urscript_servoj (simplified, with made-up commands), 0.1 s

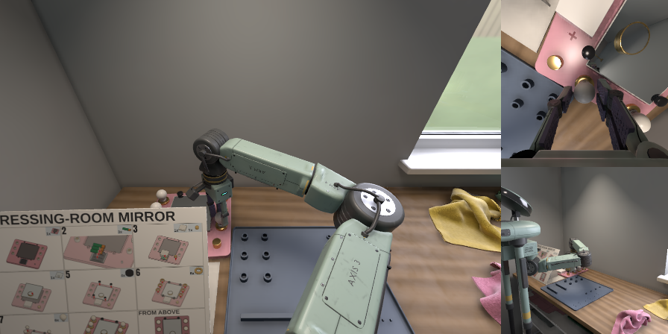R joints 43 95 -79 110 -82 99 -58, 679 93 68, 0 0 -100, 81 58 0, 42. Torso joints 601. Base. Camera 244 0 548, 83 0 -56, 0 -100 0
servoj([0.7587, 1.6530, -1.3811, 1.9141, -1.4248, 1.7208, -1.0200])
rq_move(166)
set_torso([0.601])
set_base([0.000, 0.000, 0.0000])

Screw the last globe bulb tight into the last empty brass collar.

servoj([0.7616, 1.6759, -1.3975, 1.9132, -1.4099, 1.6992, -1.5164])
